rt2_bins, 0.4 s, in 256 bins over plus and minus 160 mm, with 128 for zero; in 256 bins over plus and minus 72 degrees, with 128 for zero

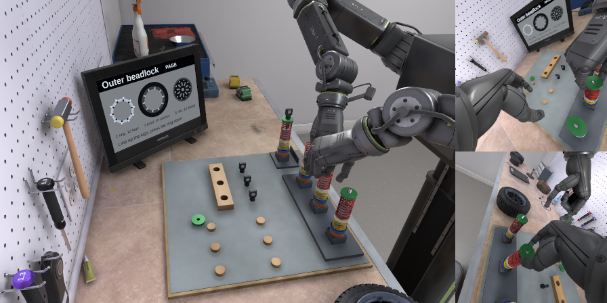R 373 38 174, -7 7 -100, 49 87 3, 16, tips 12 19 104, 12 57 105, 5 37 53, -8 36 47, -18 35 43. L 441 138 223, -9 -16 -98, -87 49 0, 28, tips 13 -11 104, 12 -67 105, 5 -36 62, -9 -34 55, -18 -33 50. Base. Camera 717 581 601, -16 -81 -57, -98 18 3

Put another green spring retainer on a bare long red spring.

0 128 128 123 128 128 128 253 127 127 128 128 128 128 128 128 128 128 128 128 128 128 128 128 128 128 128 128 128 167 128 128 128 128 128 128 128 128 128 128 128 128 128 128 128 128 128 128
